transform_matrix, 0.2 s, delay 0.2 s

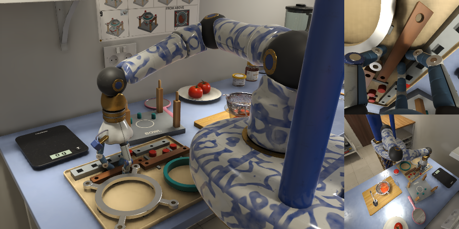R 434 179 21, 0 0 -100, 100 -3 0, 33, tips 0 -39 148, 15 8 146, -15 9 147. Base. Camera -231 557 526, 69 -60 -42, -65 -76 1
matrix: 0.032 0.999 -0.001 0.434 0.999 -0.032 -0.001 0.179 -0.001 0.000 -1.000 0.021; gripper: 0.033; thumb: 0.000 -0.039 0.148; index: 0.015 0.008 0.146; middle: -0.015 0.009 0.147
base: 0.000 0.000 0.000

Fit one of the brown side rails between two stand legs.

matrix: 0.032 0.999 0.000 0.434 0.999 -0.032 -0.002 0.179 -0.002 0.000 -1.000 0.020; gripper: 0.023; thumb: 0.000 -0.028 0.149; index: 0.013 0.007 0.146; middle: -0.013 0.008 0.147
